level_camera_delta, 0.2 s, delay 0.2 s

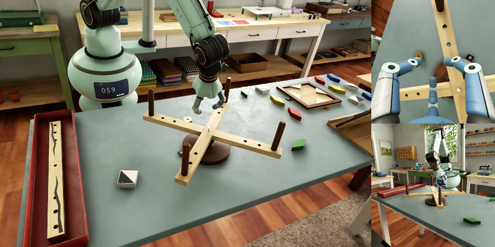R 98 466 774, 6 92 39, 38 34 -86, 50, tips 0 -34 146, 28 17 147, -29 17 147. Base. Camera 1371, 4 58 81, 100 -6 0

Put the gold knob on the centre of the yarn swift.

R476504527481434488499t500500500i499500499m500500500
